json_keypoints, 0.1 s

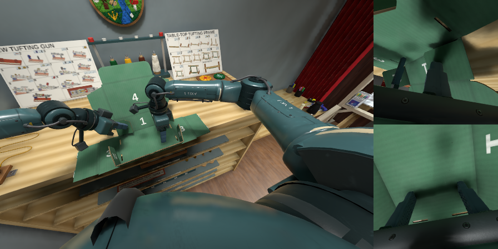R 475 -67 16, 0 9 -100, 100 1 0, 74. L 532 68 57, 34 -55 -76, 84 54 0, 0. Base. Camera 102 -32 427, 65 -28 -71, -39 -92 0
{"right": {"points": [475.7, -78.0, 135.1, 428.3, -67.9, 15.6, 522.6, -66.8, 15.5]}, "left": {"points": [491.0, 133.1, 148.8, 540.8, 73.0, 57.1, 523.9, 62.3, 57.2]}, "base": [0.0, 0.0, 0.000]}

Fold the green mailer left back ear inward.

{"right": {"points": [476.8, -78.6, 126.0, 428.1, -68.1, 7.0, 522.7, -67.0, 6.0]}, "left": {"points": [487.2, 144.5, 152.4, 533.6, 82.6, 60.1, 516.3, 72.7, 60.3]}}
